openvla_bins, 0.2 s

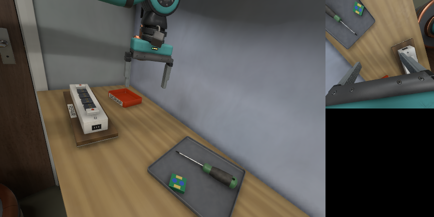R -51 -78 457, -19 87 45, -90 3 -43, 110. Camera 389, 19 -87 -45

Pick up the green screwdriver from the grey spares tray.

135 133 127 132 126 127 162
